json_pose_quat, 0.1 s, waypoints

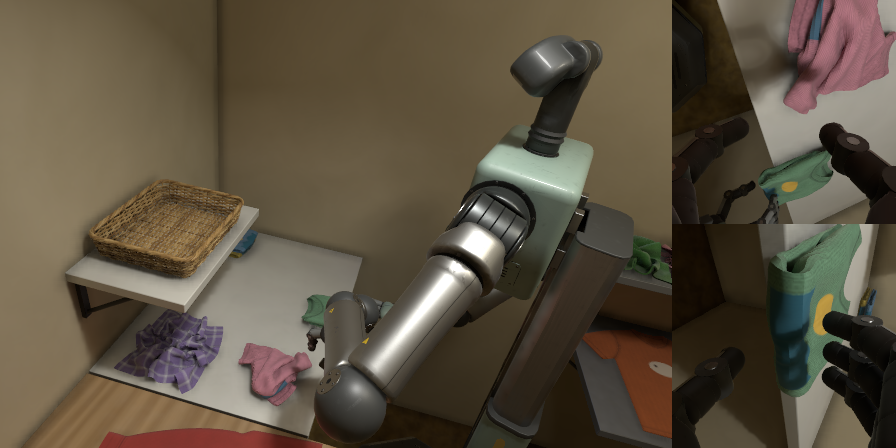R 371 -82 819, 86 15 -49, 47 16 87, 56, tips 0 -38 145, 23 35 147, 0 36 146, -23 36 147. L 332 223 954, 35 -11 -93, 94 7 34, 51, tips 0 35 145, 23 -102 129, 0 -33 147, -23 -102 129. Base. Camera 1 925 1833, 38 -76 -53, -85 -52 13
{"right": {"position": [0.371, -0.082, 0.819], "rotation": [0.338, 0.532, 0.681, 0.372], "gripper": 0.056, "thumb": [0.000, -0.038, 0.145], "index": [0.023, 0.035, 0.147], "middle": [0.000, 0.036, 0.146], "ring": [-0.023, 0.036, 0.147]}, "left": {"position": [0.332, 0.223, 0.954], "rotation": [0.168, 0.678, 0.711, 0.082], "gripper": 0.051, "thumb": [0.000, 0.035, 0.145], "index": [0.023, -0.102, 0.129], "middle": [0.000, -0.033, 0.147], "ring": [-0.023, -0.102, 0.129]}, "base": [0.000, 0.000, 0.000]}

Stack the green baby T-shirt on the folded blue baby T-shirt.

{"right": {"position": [0.360, -0.086, 0.822], "rotation": [0.337, 0.533, 0.681, 0.370], "thumb": [0.000, -0.037, 0.145], "index": [0.023, 0.036, 0.147], "middle": [0.000, 0.036, 0.147], "ring": [-0.023, 0.035, 0.147]}, "left": {"position": [0.333, 0.222, 0.954], "middle": [0.000, -0.034, 0.146]}, "base": [0.001, 0.000, 0.000]}
